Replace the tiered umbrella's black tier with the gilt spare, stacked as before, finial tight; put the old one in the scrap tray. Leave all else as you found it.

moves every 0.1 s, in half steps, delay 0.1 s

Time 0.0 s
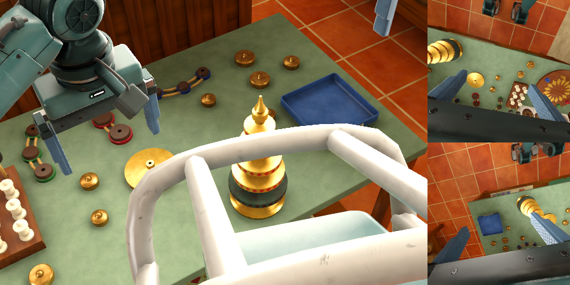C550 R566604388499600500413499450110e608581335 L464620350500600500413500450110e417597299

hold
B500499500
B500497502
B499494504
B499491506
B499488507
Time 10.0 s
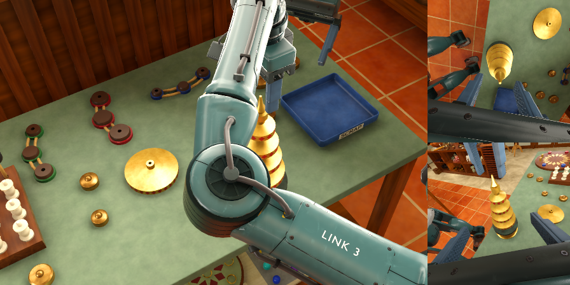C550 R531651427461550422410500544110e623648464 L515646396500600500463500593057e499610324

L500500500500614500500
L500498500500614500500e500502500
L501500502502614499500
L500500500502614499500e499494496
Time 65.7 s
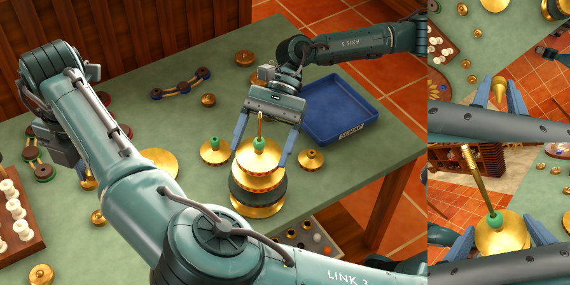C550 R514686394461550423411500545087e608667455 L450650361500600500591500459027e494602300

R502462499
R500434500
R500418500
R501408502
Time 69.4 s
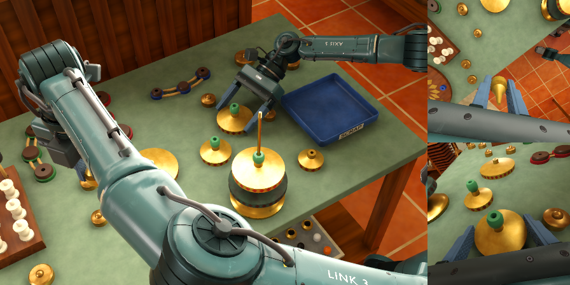C550 R504719450434550443435500576087e606673450 L450650361500600500591500459027e494602300

hold
R502504499499500498516
hold
hold
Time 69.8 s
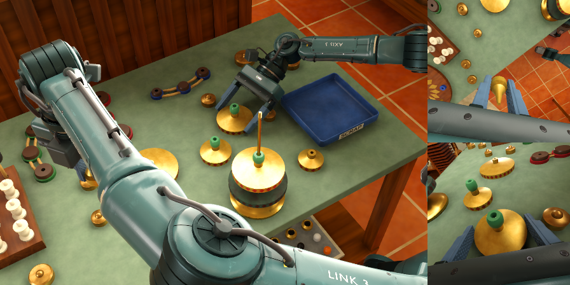C550 R504719450434550443435500576094e606674450 L450651361500600500591500459027e494602300

hold
hold
hold
R503478505
R510454508500500500508
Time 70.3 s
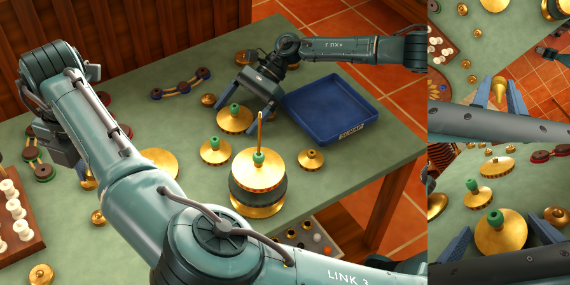C550 R504719449434550443435500576103e606674450 L450651361500600500591500459027e494602300

R522428507500498500500
R530418494500494500500
R534426462500484500500
R536442426500476500500
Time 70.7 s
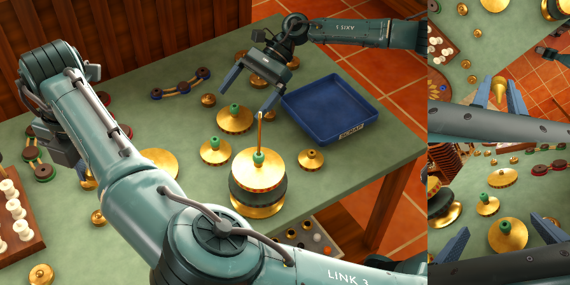C550 R509704449436550442433500574110e613669454 L450650361500600500591500459027e494602300

R538454403500472500500
R540458399498472501500
R540460399498470501500
R536460397500470500500
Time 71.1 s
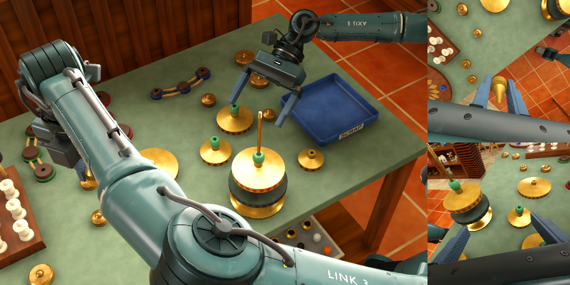C550 R516695429448550431420500560110e619666457 L450650361500600500591500459027e494602300

R523466396500474500500
R510476398498480501500
R495488419
R487498446
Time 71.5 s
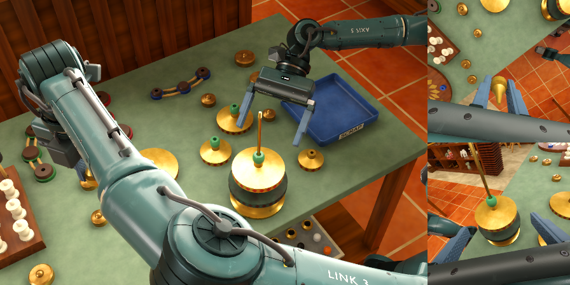C550 R520689411460550423411500546110e617666457 L450650361500600500591500459027e494602300

R489502474
R496502491
hold
hold
R496510488
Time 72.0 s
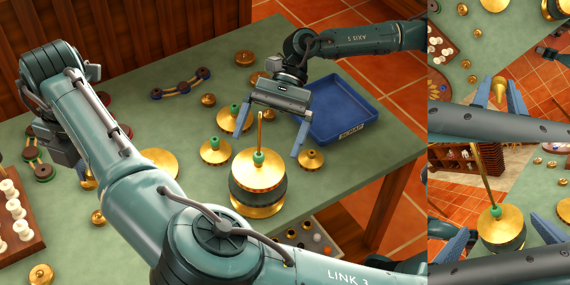C550 R518689403461550423411500545110e614667455 L450650361500600500591500459027e494602300

R491522477
R487528468
R486526469
R487522470
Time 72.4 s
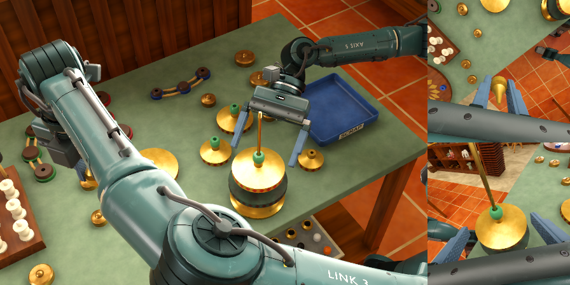C550 R517692400461550423411500545110e612670454 L450650361500600500591500459027e494602300

R488516476
R494508485
R498504494
hold
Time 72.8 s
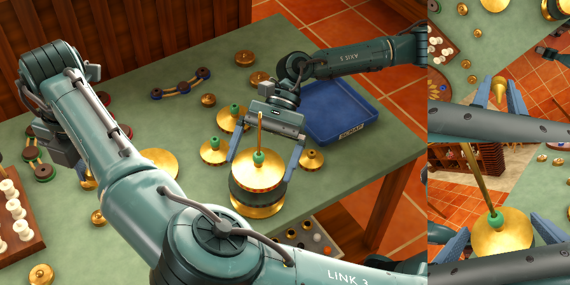C550 R514696394461550423411500545110e609672452 L450651361500600500591500459027e494602300

R500500500500500500460
R500498500500500500460
R500498500500500500460
R502498499500498500490
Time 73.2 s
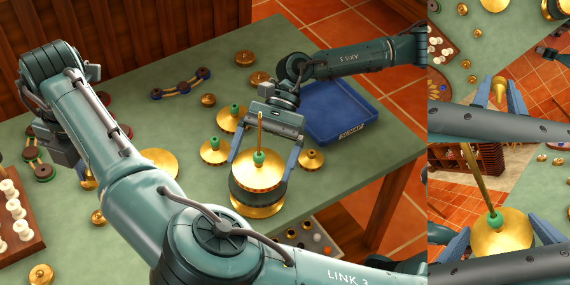C550 R514696394461550423411500545103e609672452 L450651361500600500591500459027e494602300

R502498499500498500490
R502498499500500500490
hold
hold
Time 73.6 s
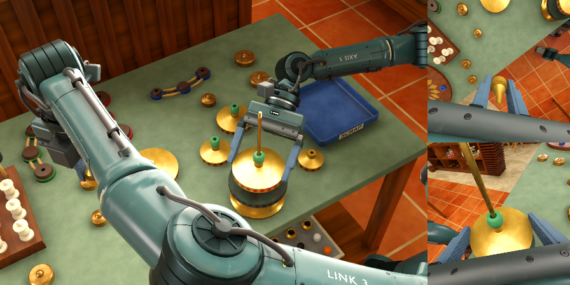C550 R514696394461550423411500545102e609672452 L450651361500600500591500459027e494602300

hold
hold
R502476499
R502448499
R502414499e490462521
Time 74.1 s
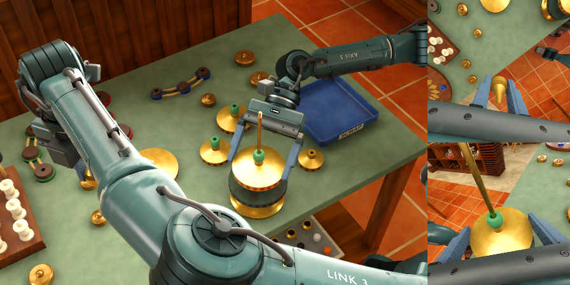C550 R514693394461550423411500545102e609671452 L450651361500600500591500459027e494602300

R502396499
R502386499
R502386499
R502384499
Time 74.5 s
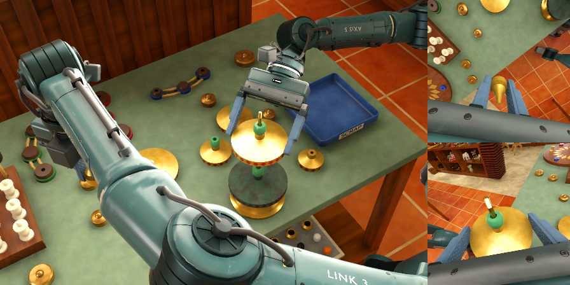C550 R514675394461550423411500545102e606663456 L450651361500600500591500459027e494602300

R502390499
R502410499
R502438499
R498468501
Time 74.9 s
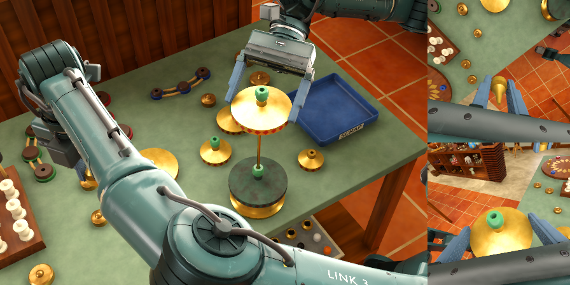C550 R515652394461550423411500545102e602654459 L450650361500600500591500459027e494602300

R498488501
hold
hold
R491500526500506500500
